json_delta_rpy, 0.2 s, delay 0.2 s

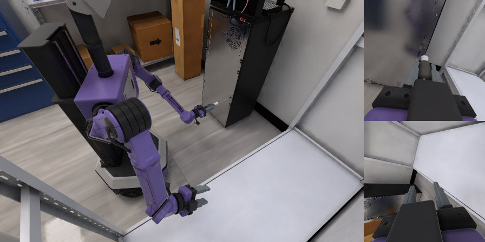R 440 -444 582, 81 31 -50, -21 -64 -74, 47. L 598 242 395, 89 46 0, 45 -88 15, 29. Base. Camera 354 -671 1312, 2 65 -76, 100 -6 -3

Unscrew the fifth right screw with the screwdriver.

{"left": {"position": {"x": 2.8, "y": 1.7, "z": 0.0}, "rotation": {"roll": 7.2, "pitch": 4.0, "yaw": 0.4}, "grip": 0.21}}
